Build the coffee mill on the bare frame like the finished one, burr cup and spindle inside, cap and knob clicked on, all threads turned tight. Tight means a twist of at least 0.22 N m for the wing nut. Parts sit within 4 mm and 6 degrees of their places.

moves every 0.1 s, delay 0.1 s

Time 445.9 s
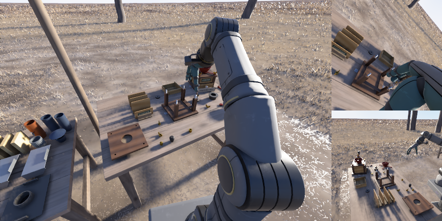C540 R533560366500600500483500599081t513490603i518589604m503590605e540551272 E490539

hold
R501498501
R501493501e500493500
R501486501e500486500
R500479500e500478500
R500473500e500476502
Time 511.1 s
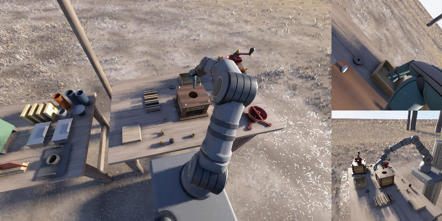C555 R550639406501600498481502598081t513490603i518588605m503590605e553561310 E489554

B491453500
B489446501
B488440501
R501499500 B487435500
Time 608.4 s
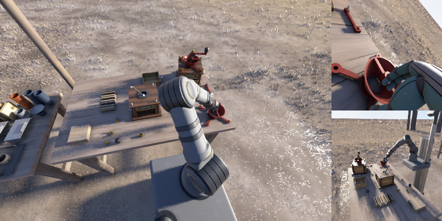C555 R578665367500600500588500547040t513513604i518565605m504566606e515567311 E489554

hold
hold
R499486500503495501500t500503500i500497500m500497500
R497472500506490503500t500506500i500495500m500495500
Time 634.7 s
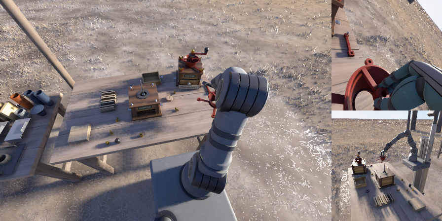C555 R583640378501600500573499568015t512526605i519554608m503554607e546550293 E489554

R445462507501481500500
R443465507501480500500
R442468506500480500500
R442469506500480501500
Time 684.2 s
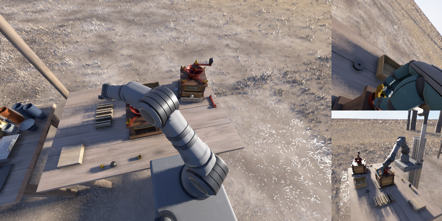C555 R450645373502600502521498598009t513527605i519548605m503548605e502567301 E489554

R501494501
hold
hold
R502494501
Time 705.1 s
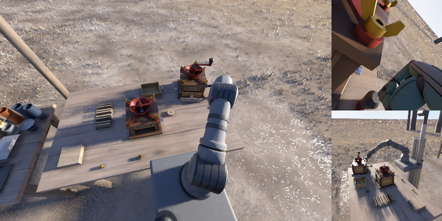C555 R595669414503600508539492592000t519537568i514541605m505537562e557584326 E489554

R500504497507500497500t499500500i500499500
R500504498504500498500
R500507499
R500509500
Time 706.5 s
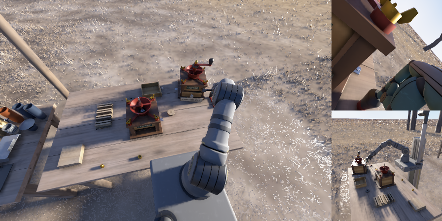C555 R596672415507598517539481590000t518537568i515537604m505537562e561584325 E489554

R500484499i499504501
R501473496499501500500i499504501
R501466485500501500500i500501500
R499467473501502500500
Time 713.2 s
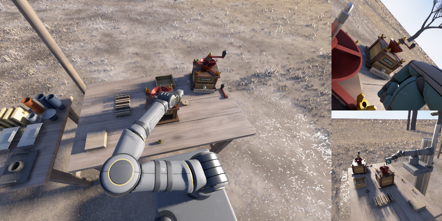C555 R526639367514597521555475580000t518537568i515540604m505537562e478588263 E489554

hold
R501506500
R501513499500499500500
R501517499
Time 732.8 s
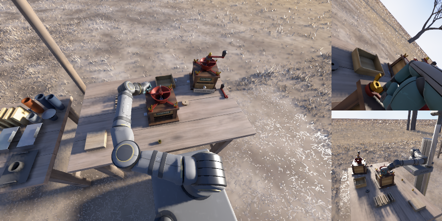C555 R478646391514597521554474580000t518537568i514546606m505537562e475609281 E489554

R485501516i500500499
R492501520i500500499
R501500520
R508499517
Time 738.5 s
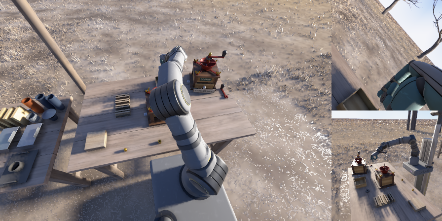C555 R505616411489597523459474588000t518537568i515540605m505537562e510562302 E489554

R522528491500476500500
R517532492500476500500
R513535494500476500500
R509537496500477500500
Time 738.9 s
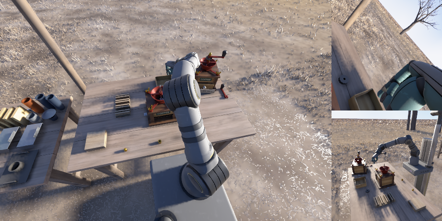C555 R512626408483597519435474572000t518537568i515540605m505537562e518564309 E489554

R506535497500481501500
R503530498500485501500e505522521
R502519499
R501509500500496500500
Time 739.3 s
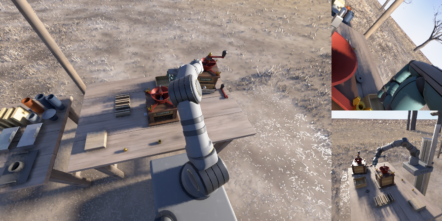C555 R514638406478596515421473555000t518537568i515540605m505537562e522571318 E489554

hold
hold
R500500500
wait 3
R500499499
hold
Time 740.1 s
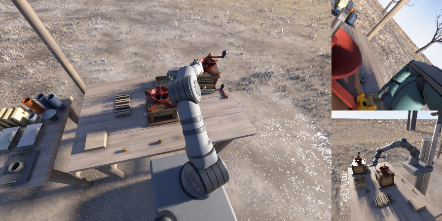C555 R514639406478596515420474554000t518537568i515540605m505537562e522573319 E489554

hold
R500500500
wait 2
R501506500
R501513500
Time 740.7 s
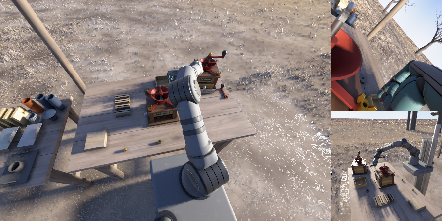C555 R513639406478596515420473554000t518537568i515540605m505537562e521573319 E489554

R501517501499500499500
R501515501
R507510502
R513505503
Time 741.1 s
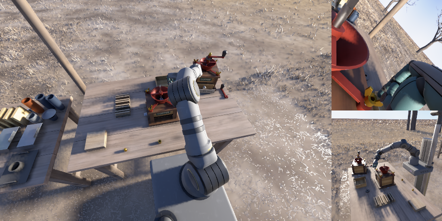C555 R514644406479597514420475554000t518537568i515540605m505537562e522575321 E489554

R517502500
R516500494
R513500487
R508500482i500498499
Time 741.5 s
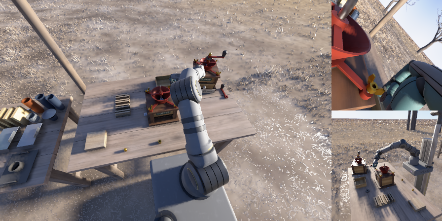C555 R519645406479597514420475554000t518537568i515542605m505537562e524576322 E489554

R499500480i500497499
R492500481
R485499486
R483500492
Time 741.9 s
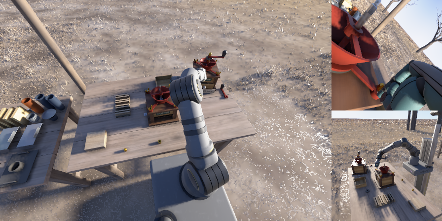C555 R518646400479597514420475554000t518537568i515539604m505537562e523571318 E489554

R481500500
R483500507
R488500513e494510506
R494500518
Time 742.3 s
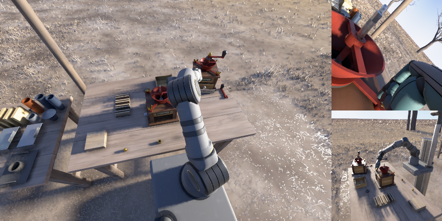C555 R512646400479597514420475554000t518537568i515538604m505537562e521570317 E489554

R502500520
R509500519
R516500514i499503501
R519500510i499503501
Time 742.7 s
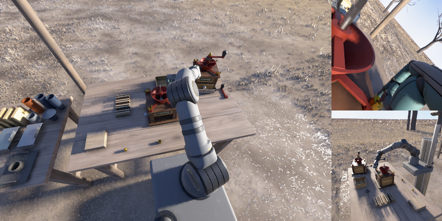C555 R513646406479597513420475554000t518537568i515539604m505537562e521575320 E489554

R515500505i499503501
hold
Ri500499500
hold
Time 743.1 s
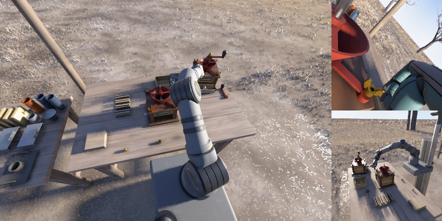C555 R517646408479597514420475554000t518537568i514544606m505537562e523577322 E489554

hold
R507500496i500497499
R511500492
R511500486
R506499482
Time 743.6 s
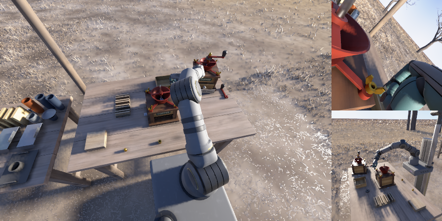C555 R518646406479597514420475554000t518537568i514544606m505537562e524576322 E489554

R499499480
R492499481i500496499
R486500485i501496499
R482500491i501495498
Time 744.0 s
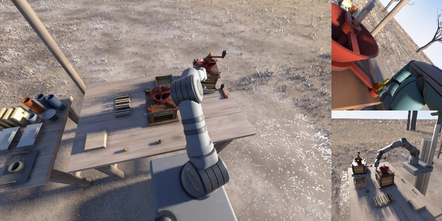C555 R519646400479597514420475555000t518537568i514542605m505537562e523572318 E489554

R480500499i501496499
R482500507e491505501
R487500513i499502501
R494500518
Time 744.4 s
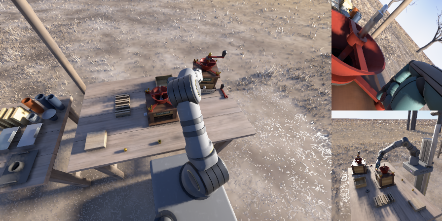C555 R513646399479597514420475554000t518537568i516535603m505537562e520570317 E489554

R502500519i499502501
R509500519i499502501
R515501515i499502501
R520501510i499502501
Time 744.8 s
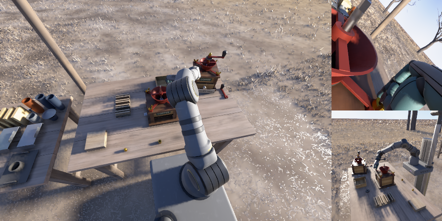C555 R512646405479597513420475554000t518537568i515537604m505537562e521575320 E489554

R521500502i499502501
R519500495
R514500487
R508500482
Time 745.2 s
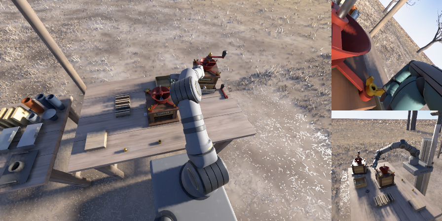C555 R518646406479597514420475554000t518537568i514543605m505537562e524576322 E489554

R500499480i500498499
R493500481i500496499
R486500485i501495498
R482499490i500497499e490495491
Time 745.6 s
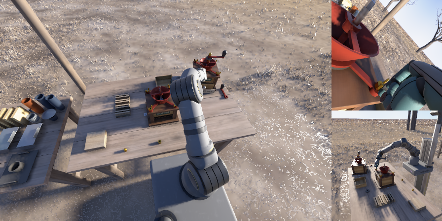C555 R519646400479597514420475555000t518537568i514543605m505537562e523572319 E489554

R480499499i500499500
R482500506
R487500513
R493500518
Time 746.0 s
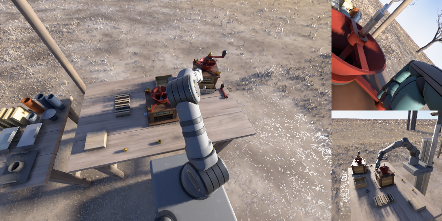C555 R512646400479597514420475554000t518537568i515537604m505537562e520571317 E489554

R501500520i499503501
R508500519
R515500515i499504501
R520500510
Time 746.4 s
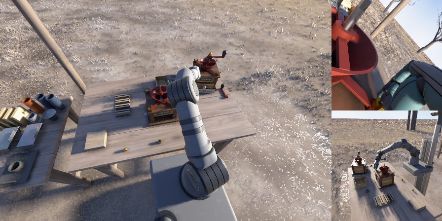C555 R513646406479597513420475554000t518537568i515539604m505537562e522576321 E489554

R521500502i499502501
R519500494i500498500
R514500487i500497499
R507500483i500496499
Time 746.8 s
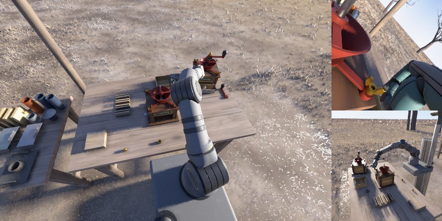C555 R518646406479597514420475554000t518537568i514545606m505537562e524576322 E489554

R499500481
R493500481e491488489
R487500485i500498499
R482500490i500497499
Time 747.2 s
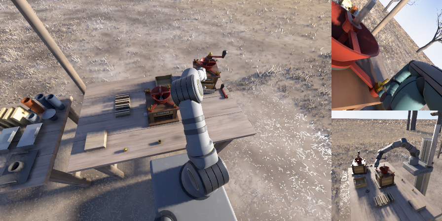C555 R519646401479597514420475555000t518537568i514542605m505537562e523572319 E489554

R481500498
R482500506i500499500
R487500513i500502500
R492500517i499503501
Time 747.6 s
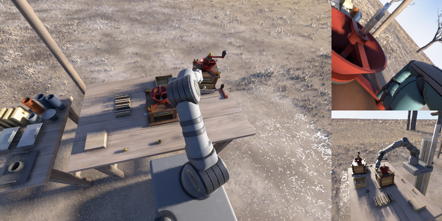C555 R513646399479597514420475554000t518537568i515537603m505537562e520571317 E489554

R501500519i499502501
R507500519i499505502
R514500515i499503501
R519500510i499504501
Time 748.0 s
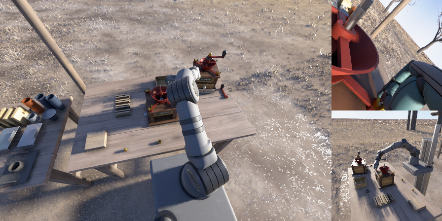C555 R512646405479597513420475554000t518537568i515538604m505537562e521575321 E489554

R520500502498500502500
R519499496495500504500
R516500492492500506500i499501500
R512500490491500506500
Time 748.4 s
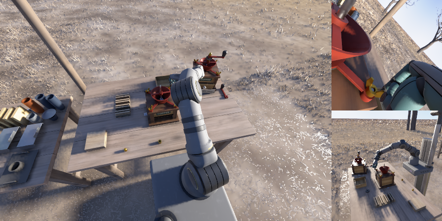C555 R518646406477597511420474555000t518537568i514541605m505537562e525577323 E489554

R506500489490500504500
R502500488490500502500
R500500491492500501500i500501500
hold
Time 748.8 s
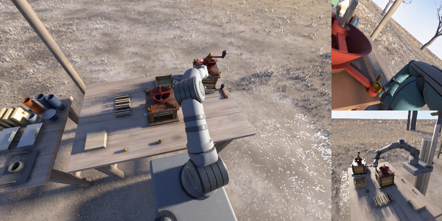C555 R520646402471596499422477558000t518537568i514542605m505537562e527578324 E489554

hold
Ri500499500
Ri500498500
Ri500497499
R497500496501500501500i501496499
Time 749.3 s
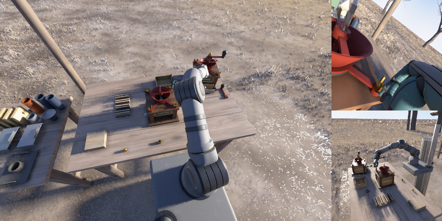C555 R520647401471596497422478559000t518537568i514544606m505537562e527578324 E489554

R496500495502500503500i501494498
R495500494503500504500e496497497
R495500493503500504500
R495500494
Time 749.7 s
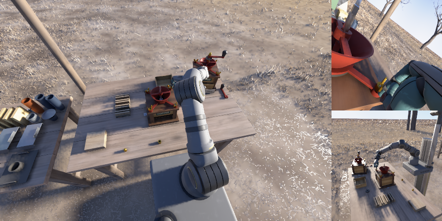C555 R519647401468595500423474559000t518537568i514543605m505537562e526577323 E489554

hold
hold
R496499496503499497500i501495498
R497498497507499494500
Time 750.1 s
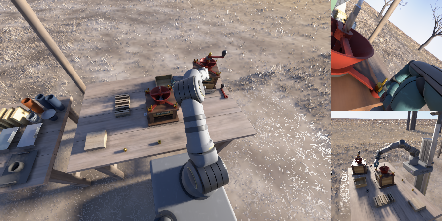C555 R519647400467594501424473559000t518537568i514542605m505537562e526577323 E489554

R498496498510499491500i501494498
R499491500511499491500i501494498
R500479499508499493500i501493498
R501466496505499496500
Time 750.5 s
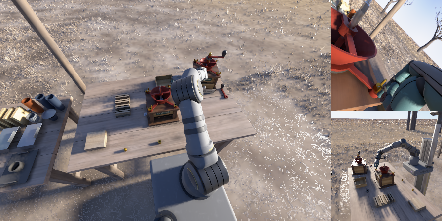C555 R519645401476596512421474555000t518537568i515538604m505537562e524574320 E489554

R502459485i500499499
R502458471i500502501
R497462457i499504502e499462456
R490467449e502461447
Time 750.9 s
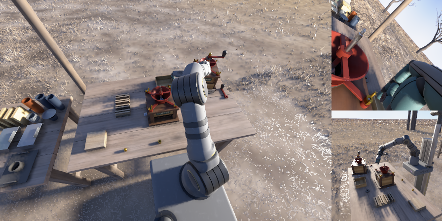C555 R520630393479597515420474554000t518537568i515538604m505537562e523561308 E489554

R480474445i500501500e509462441
R472480445i500501500e520466438
R463487449
R455495454
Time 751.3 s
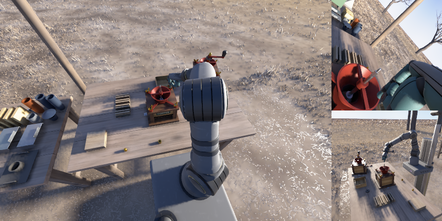C555 R512622377479597515420474554000t518537568i515538604m505537562e526551293 E489554

R449504463
R446513472
R449525483
R455535491
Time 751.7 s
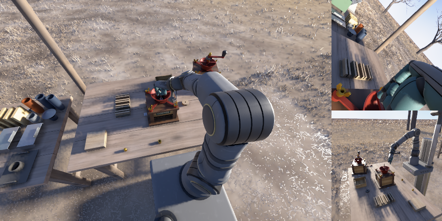C555 R494624364479597514420474554000t518537568i515538604m505537562e535546279 E489554

R470540497
R484537500
R495525501
hold
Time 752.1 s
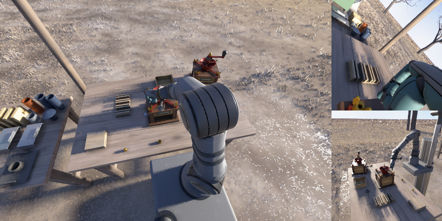C555 R484638363479597514420475554000t518537568i515538604m505537562e524549285 E489554

hold
hold
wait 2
R500506500
R500512501
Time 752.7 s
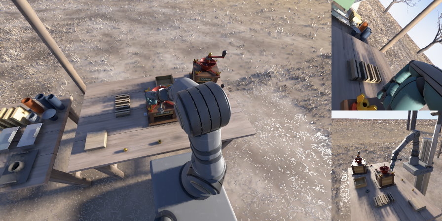C555 R484639363479597514420474554000t518537568i515538604m505537562e523549286 E489554

R501516501e485507508
R502515501
R507511502
R514506503
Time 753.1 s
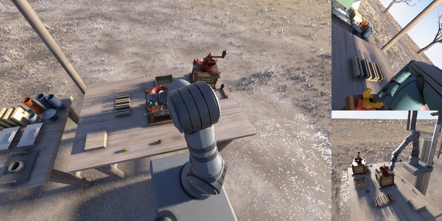C555 R484644363479597514420474554000t518537568i515538604m505537562e518552288 E489554

R518502500
R517501494
R513500487i500502501
R507500483
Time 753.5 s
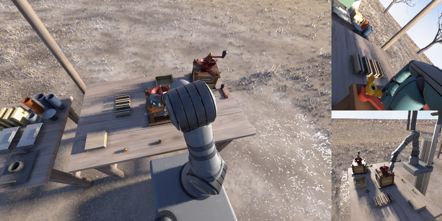C555 R489645362479597514420474554000t518537568i515539604m505537562e520551289 E489554

R499500481i499502501
R492500482
R486500486i500498499
R482500491
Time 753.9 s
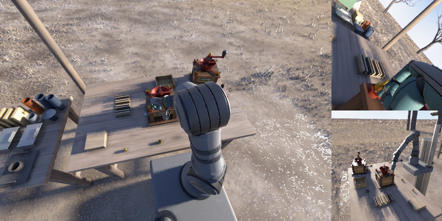C555 R489645357479597514420474554000t518537568i514542605m505537562e523549285 E489554

R481500499
R483500507i500502501
R488500514i499502501
R494500518
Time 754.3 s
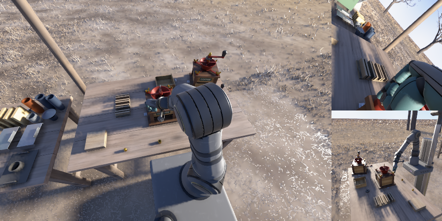C555 R483645356479597514420474554000t518537568i515537603m505537562e521550285 E489554

R502500520i499504501
R509500520i499505502
R515500516i499506502
R519500511i499505502
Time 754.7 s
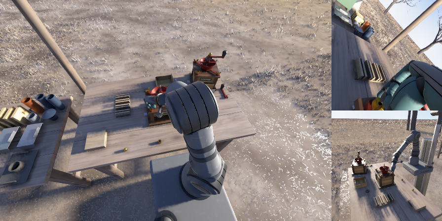C555 R483645361479597514420474554000t518537568i515538604m505537562e519551288 E489554

R515500506
hold
hold
hold
